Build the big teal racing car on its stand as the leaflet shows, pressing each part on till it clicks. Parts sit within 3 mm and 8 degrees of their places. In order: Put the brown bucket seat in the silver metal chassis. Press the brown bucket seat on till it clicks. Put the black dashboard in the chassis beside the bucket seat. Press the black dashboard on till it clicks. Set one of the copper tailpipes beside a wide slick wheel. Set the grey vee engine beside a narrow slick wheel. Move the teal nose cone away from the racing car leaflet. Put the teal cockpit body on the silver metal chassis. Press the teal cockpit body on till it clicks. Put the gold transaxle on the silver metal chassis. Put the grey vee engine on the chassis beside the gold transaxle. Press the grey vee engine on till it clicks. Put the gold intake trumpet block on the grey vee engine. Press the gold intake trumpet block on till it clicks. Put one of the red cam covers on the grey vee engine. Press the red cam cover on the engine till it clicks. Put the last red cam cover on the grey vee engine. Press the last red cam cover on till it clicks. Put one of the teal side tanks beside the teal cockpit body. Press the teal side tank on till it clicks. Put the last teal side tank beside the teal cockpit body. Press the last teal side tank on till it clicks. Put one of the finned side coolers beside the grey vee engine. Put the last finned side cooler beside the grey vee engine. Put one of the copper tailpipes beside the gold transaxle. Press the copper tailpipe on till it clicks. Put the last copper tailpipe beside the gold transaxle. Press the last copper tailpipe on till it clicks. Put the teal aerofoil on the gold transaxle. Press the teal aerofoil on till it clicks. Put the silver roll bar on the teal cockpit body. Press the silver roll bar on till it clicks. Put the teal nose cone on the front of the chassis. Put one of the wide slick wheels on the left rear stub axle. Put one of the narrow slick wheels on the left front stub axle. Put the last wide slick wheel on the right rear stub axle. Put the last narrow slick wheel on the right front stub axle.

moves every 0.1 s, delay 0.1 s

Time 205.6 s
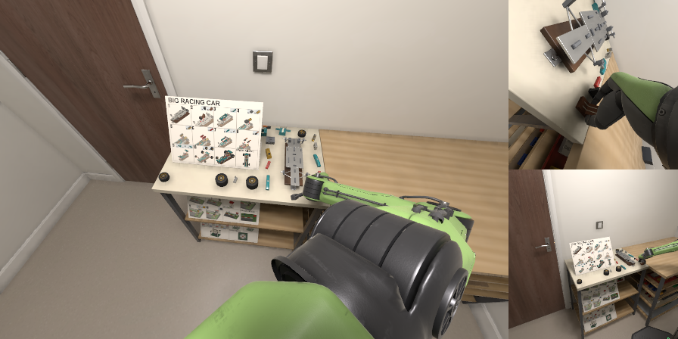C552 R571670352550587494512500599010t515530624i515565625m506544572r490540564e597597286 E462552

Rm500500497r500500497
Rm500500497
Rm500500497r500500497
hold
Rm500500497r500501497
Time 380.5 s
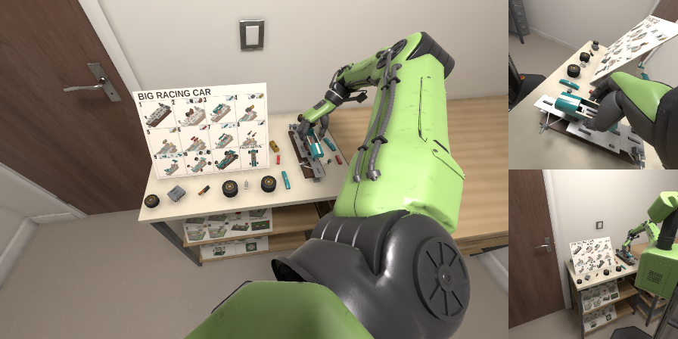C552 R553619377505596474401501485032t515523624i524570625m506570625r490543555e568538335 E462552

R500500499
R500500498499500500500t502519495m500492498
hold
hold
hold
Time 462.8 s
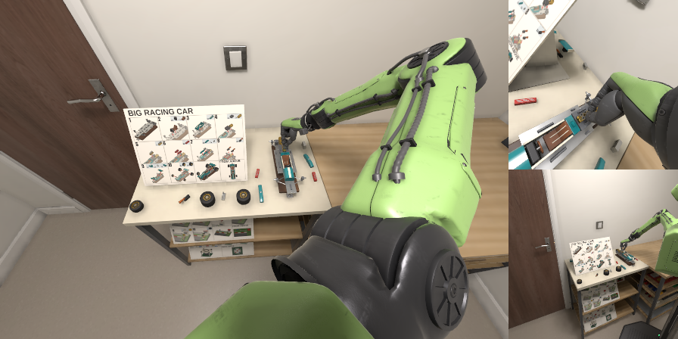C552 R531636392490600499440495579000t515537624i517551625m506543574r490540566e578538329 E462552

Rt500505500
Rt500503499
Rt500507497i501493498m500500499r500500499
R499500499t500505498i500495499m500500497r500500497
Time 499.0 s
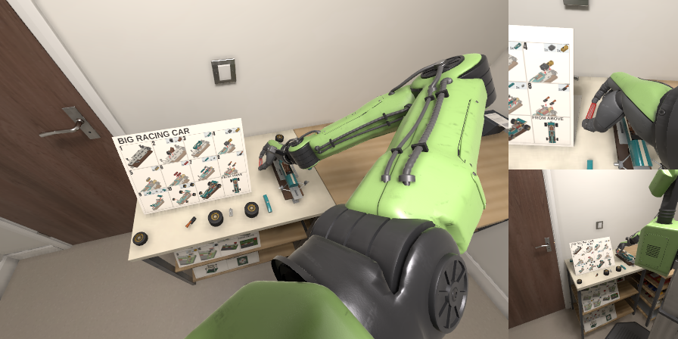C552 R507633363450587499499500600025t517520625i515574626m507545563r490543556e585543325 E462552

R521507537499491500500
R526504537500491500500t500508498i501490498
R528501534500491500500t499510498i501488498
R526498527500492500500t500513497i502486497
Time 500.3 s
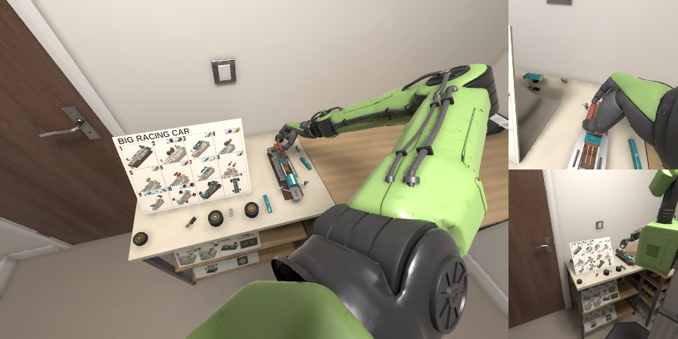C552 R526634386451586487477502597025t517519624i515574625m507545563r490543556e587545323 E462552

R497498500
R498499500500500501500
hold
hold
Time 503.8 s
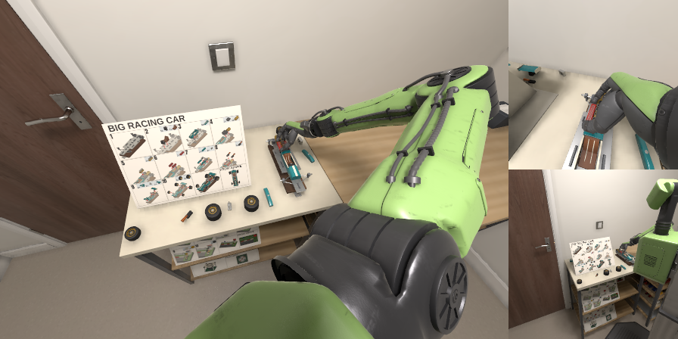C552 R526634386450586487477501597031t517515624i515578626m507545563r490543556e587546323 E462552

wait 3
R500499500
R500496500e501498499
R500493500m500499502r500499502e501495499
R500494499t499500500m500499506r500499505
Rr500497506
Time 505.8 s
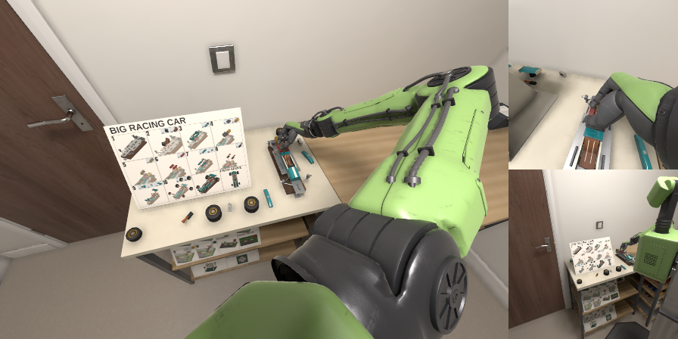C552 R526634386450586487477501597009t515529624i515562626m506544574r490540566e587546323 E462552

Rt500502500i500499500m500499500r500500501
Rt500504499i500495498r500501500
Rt501510497i502491497m500500498r500501498
Rt500500501i500503501m500501500r499500500
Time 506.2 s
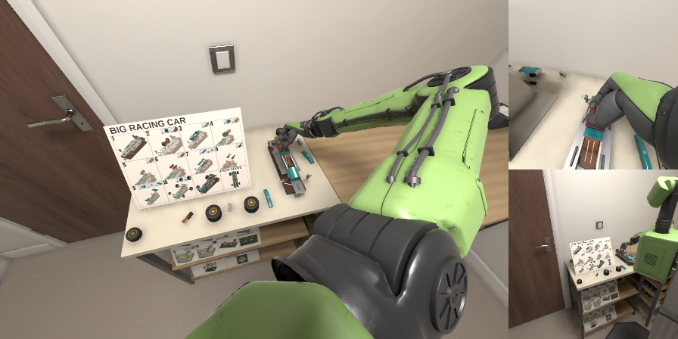C552 R526634386450586487477501597002t516533623i516557624m506543574r490540566e587546323 E462552

Ri499506502m500500501r500499501
hold
hold
hold
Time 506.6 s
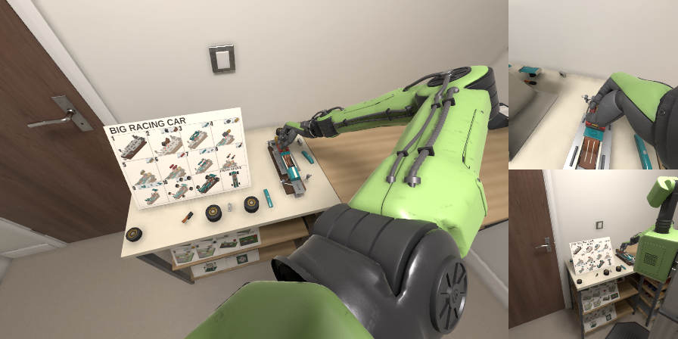C552 R526634386450586487477501597005t515533625i516561626m506543575r490540566e587546323 E462552

hold
R500501500
R500502500
R500503500
R500505500
R500506500t499500499
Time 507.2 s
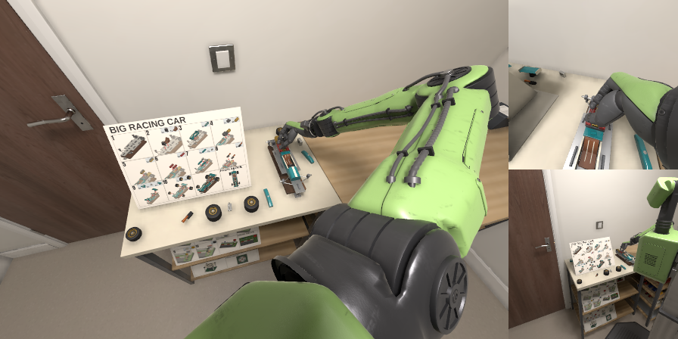C552 R526633387450586487477501597005t516532625i516560625m506543575r490540566e587546324 E462552

R500508500t498500499i499502500e501507499
R500510499e502508499
R500501502e500499500
Rt497502500i499504501
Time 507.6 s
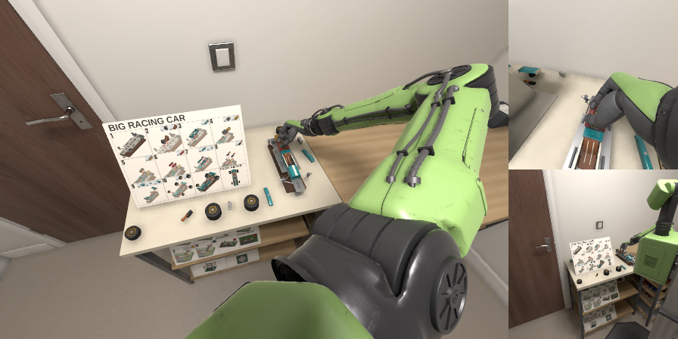C551 R526632388450586488477501597006t517531624i516559625m506543575r490540566e586545325 E462552

Rt497502500i499503501
Ri499501500
Rt497502500
Ri500501500
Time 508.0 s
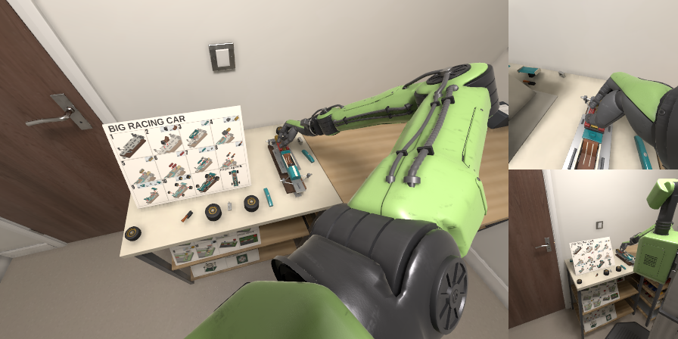C552 R526633388450586488477501597005t515533624i515562625m506543575r490540566e587545324 E462552

R500497500e501497499
R500489500i500500501e501489499
R500481500i500499500e501482499
R500479499t501500500i500499500e501480500
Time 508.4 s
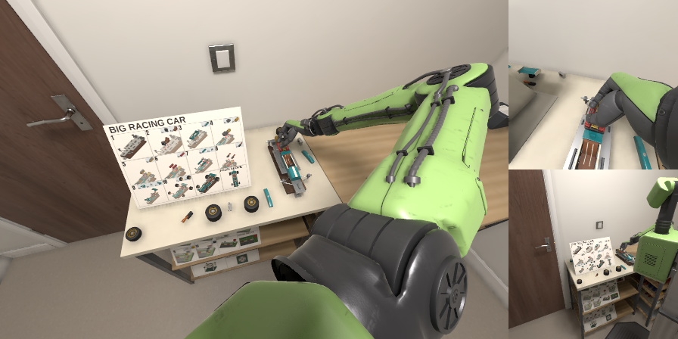C552 R526633387450586487477501597005t513533624i515562626m506543575r490540566e587544323 E462552

R500483498t502499500e501484500
R500492499
hold
hold
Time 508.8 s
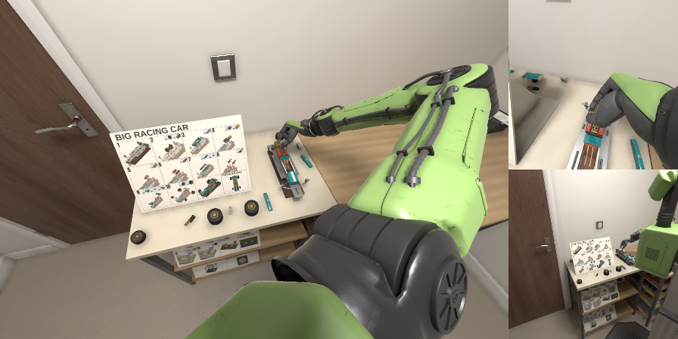C552 R526633387450586487477501597005t515532624i516561626m506543575r490540566e587545323 E462552

hold
R499499500
R500498501t500496500i499504500
R503494508503500501500t500488500i499513500
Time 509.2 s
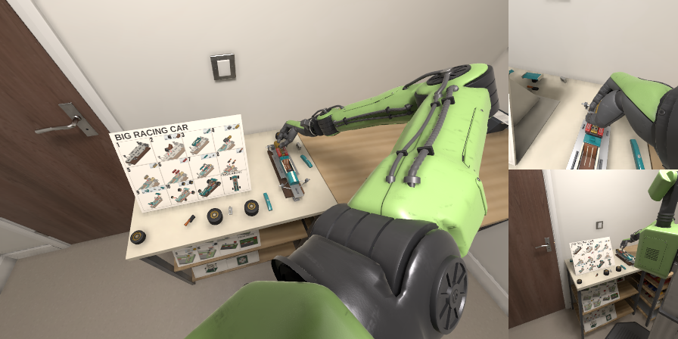C552 R526633387450586487477501597006t515532624i515562626m506543575r490540566e587545323 E462552

R509489516506499501500t500480500i499520500
R519488522508498499500t500475500i500525500
R529491523509497496500t500473500i500526500
R534506512506494493500i500519500
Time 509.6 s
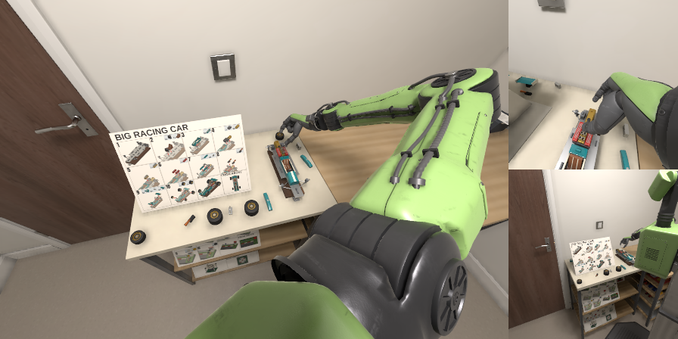C552 R534629396452588495475492596046t515505625i515589626m506543575r490540566e588547322 E462552

R536520498503493490500
R536529489500492488500
R535528486499492488500t500499500
R531525486499493490500
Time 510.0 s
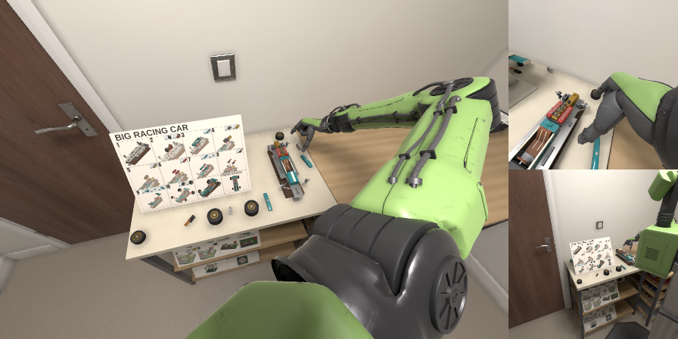C552 R549639393466594492463494593062t515495624i515599626m506543575r490540566e589550321 E462552

R526520487499494492500
R519514490499495494500
R513509493499496495500
R507505496
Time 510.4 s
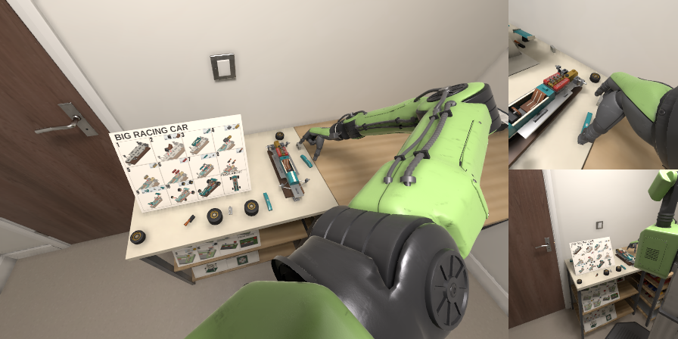C552 R558646389476596489456499590062t515494625i515599626m506543575r490540566e590551320 E462552

hold
hold
hold
R499502500
R499509500e500508500
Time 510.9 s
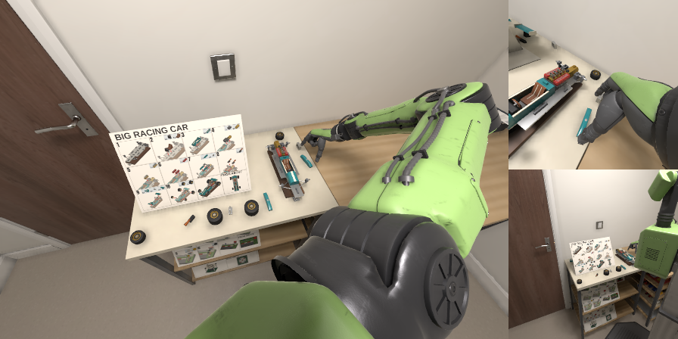C552 R559646388477597489455500589062t515494625i515599626m506543575r490540566e590551320 E462552

R500517500e500517500
R500524500e500522500
R500527501e500524500
R500526501e500524500
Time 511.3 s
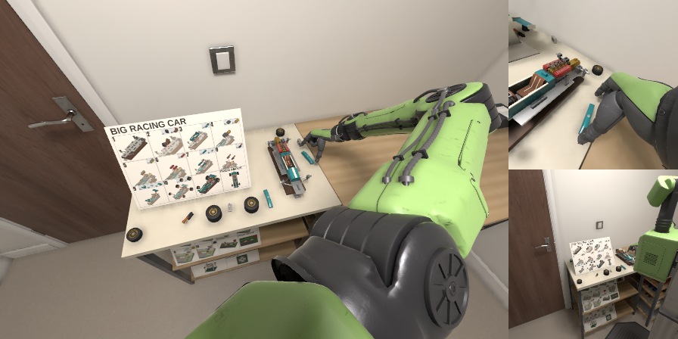C552 R559647388477597489456500590062t515494625i515599626m506543575r490540566e590551320 E462552

R500520501e499522501
R500512501e499513501
hold
Rt500504501i500499500
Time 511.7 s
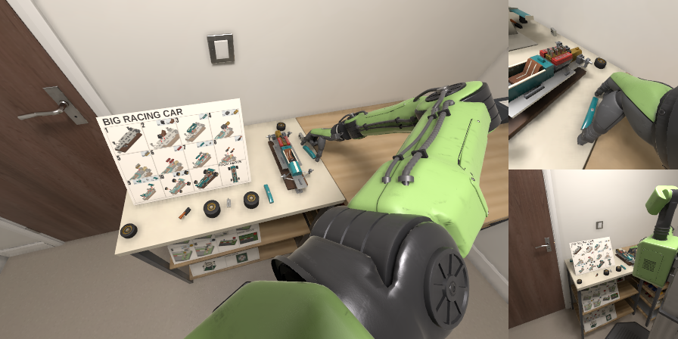C552 R559646389477597488455500589063t515493624i515599626m506543575r490540566e590551321 E462552

Rt500512502i500491502m500500498r500501498
Rt501520502i501483503m500500497r500500497
Rt501521502i501482503m500500497
Rt500518501i501485501m500500497r500500497
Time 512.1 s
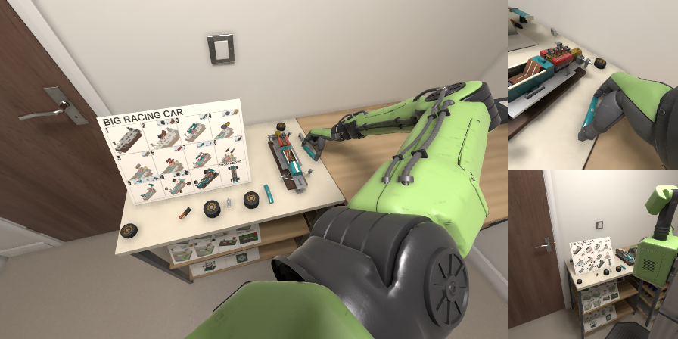C552 R559645389477597488455500589049t516502626i515590628m506543572r490540564e590551321 E462552

Rm500500497r500500497
Rt499515500m500500497
Rt499516500i500487501m500500497r500500497
Rm500500497
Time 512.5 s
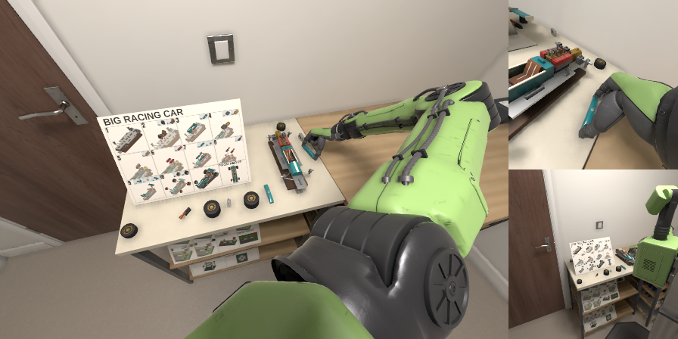C552 R559645389477597489455500589048t516503626i515590628m506543568r490540560e590551321 E462552

Ri500487500m500500497r500501497
hold
R500501499t500516500m500500497r500501498
R500496499e501494499
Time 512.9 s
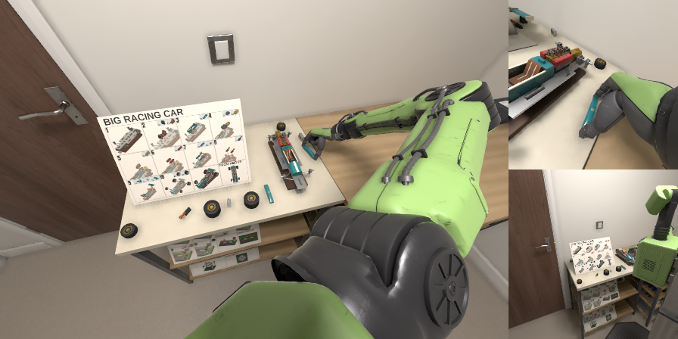C552 R559646389477597488455500589048t516504626i515590627m506543565r490541557e590551321 E462552

R500488499i501486501m500501498r500501499e501487499
R500479499e500480500
R499473499i501484501m500502499r500501499e499476501
R499470499e499475501
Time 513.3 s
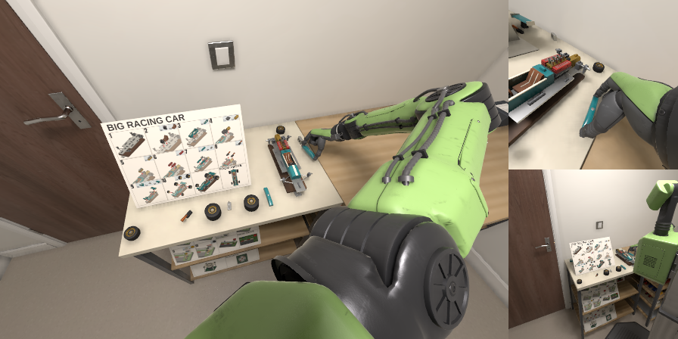C552 R559646388477597488455500589048t515505626i515590627m506545563r490542556e590551321 E462552

R500472499e499476501
R500473499e499476501
R500475498e500477500
R500475497e500477500
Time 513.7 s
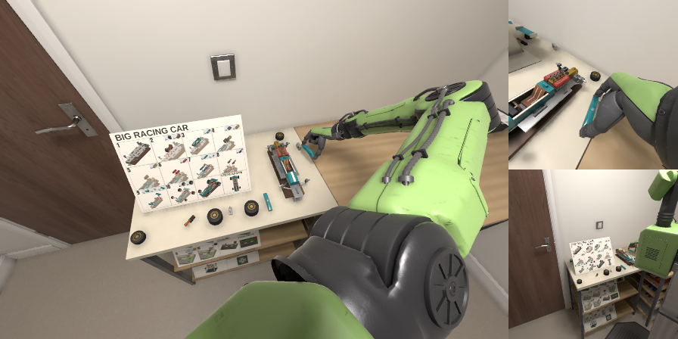C552 R559645389476596488455500589048t515505626i515590627m506546563r490542556e590551321 E462552

R500475497e500477500
R500474498e499476501
R500475498e499476501
R500476498e500477500
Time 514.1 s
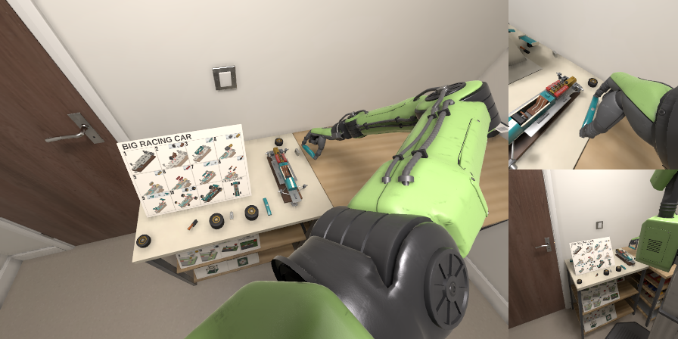C552 R559645389476596488455500589048t515505626i515590627m506546563r490542556e590551321 E462552

R500478498e500478500
R500484498e501481499
R500492498e500490500
R500498500
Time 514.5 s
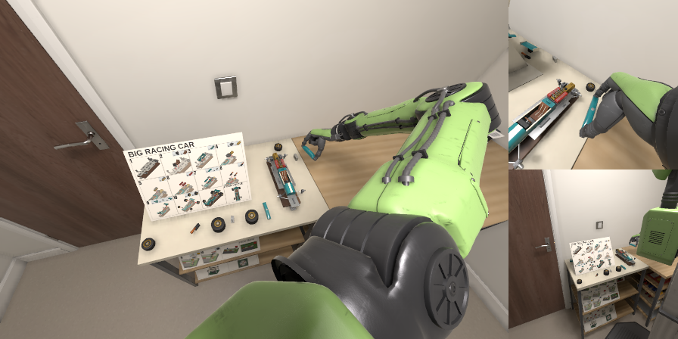C552 R559646388477597489455500589048t515504626i515590627m506546563r490542556e590551320 E462552

hold
hold
hold
R492505493499503501500t502515500r500501500
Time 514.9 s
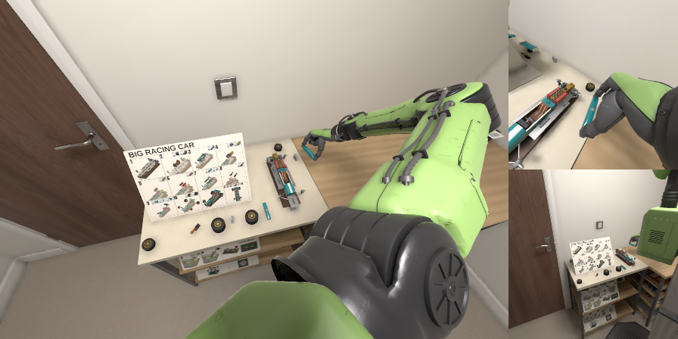C552 R559646388477597489455500590048t515504626i515590627m506546563r490542556e590551320 E462552

R484512486498506503500
R476518477498508504500
R470518472498510505500
R470515472498510505500
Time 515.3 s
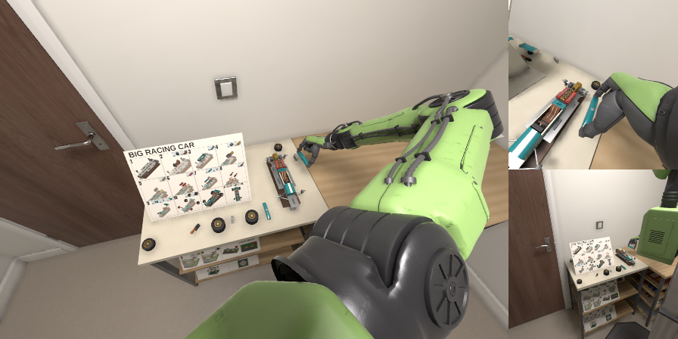C552 R550653380470595489465501594049t517504626i515590627m506546563r490543556e593555317 E462552

R474510476498509505500
R481507482498506504500
R486504487498504503500
R492502493
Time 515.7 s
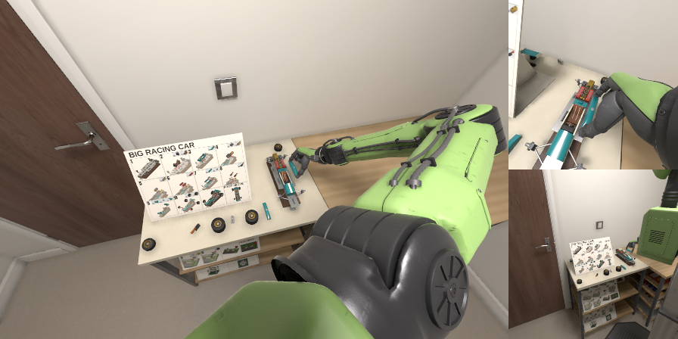C552 R541656372464593489475501597049t517504626i515590627m506546563r490543556e595558314 E462552

hold
Rt499515500
hold
hold
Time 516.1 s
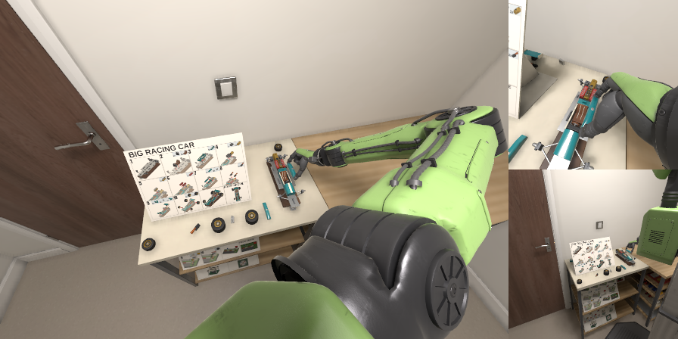C552 R540656371464593489475502597048t516504626i515590627m506546563r490543556e595558314 E462552

hold
R500500500501500498500
R500501499502500495500
R500501499503500494500
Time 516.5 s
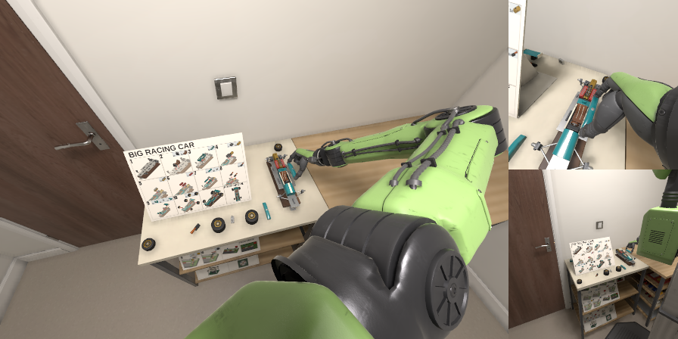C552 R540656371467594490475501597048t516505626i515590627m506546563r490543556e595558315 E462552

R500501499503500494500
hold
hold
hold
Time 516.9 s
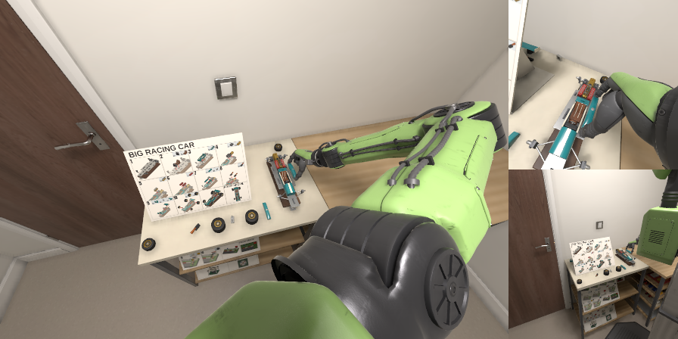C552 R541657371472596493475500597048t516505626i515590627m506546563r490543556e594557315 E462552

R500502499
R500509499e499508501
R500517500e499516501
R500523501e500522500
R499524501e499523501
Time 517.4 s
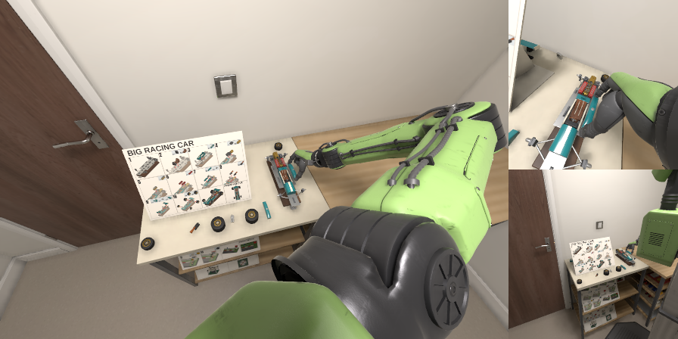C552 R541657371472596493475500597048t516505626i515590627m506546563r490543556e595558315 E462552

R499519500e499518501
R499510500e499509501
hold
hold
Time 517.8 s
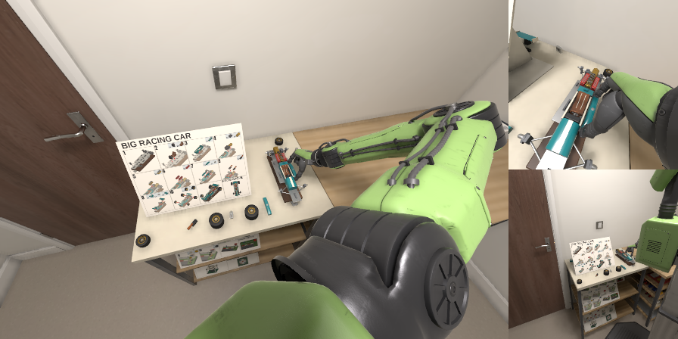C552 R541657371472596493475500597048t516505626i515590627m506546563r490543556e594557315 E462552

R500499499t501515500i500484500
R499500499
R499500499
hold
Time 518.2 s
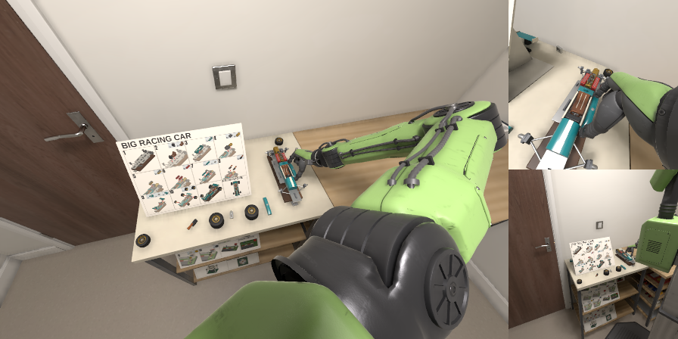C552 R540657371472596493475500597048t516504626i514590627m506546563r490543556e594557315 E462552

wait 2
R500502500
R500505500
R500505500
hold
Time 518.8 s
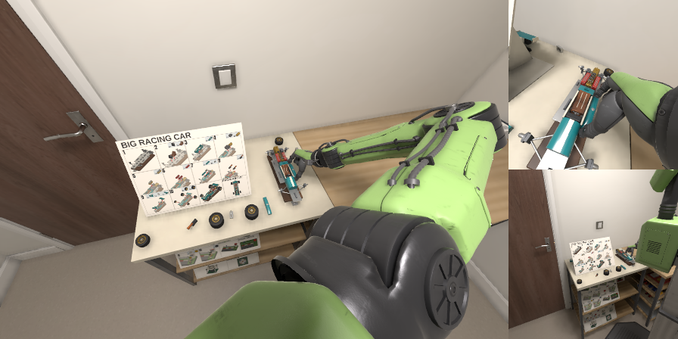C552 R541657371472596493475500597048t516504626i514590627m506546563r490543556e594557315 E462552

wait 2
Rt500508500i501492500
Rt499500500i500499500
Rt500498500i500501500
Ri499501500
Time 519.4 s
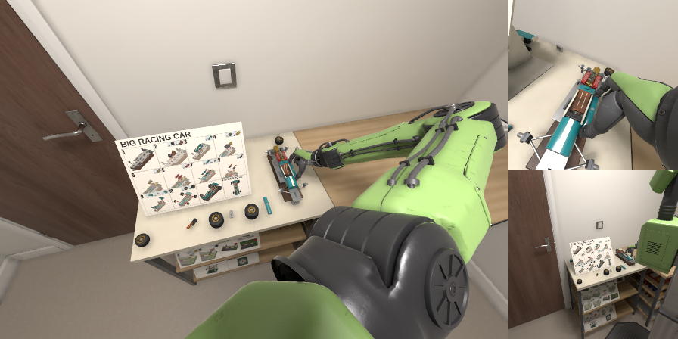C552 R541657371472596493475500597050t516503625i515591627m506546563r490543556e595557315 E462552

hold
hold
Ri500500501
hold
